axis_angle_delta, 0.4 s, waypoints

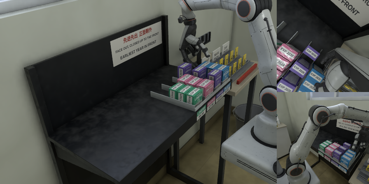R 541 -142 99, -70 -10 -70, 70 9 -71, 81, tips 21 15 176, 34 118 178, 9 118 178, -14 58 94, -30 56 84. Base. Camera -262 942 651, 68 -55 -48, -66 -75 -8

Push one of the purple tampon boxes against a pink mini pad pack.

position: 6.9 3.3 1.0; rotation: 0.38 0.91 -0.17 0.2; gripper: 8.2; thumb: 0.0 -0.1 0.0; index: 0.0 0.1 0.0; middle: 0.0 0.1 0.0; ring: 0.0 0.0 0.0; little: 0.1 0.0 -0.1
base: 0.0 0.0 0.0
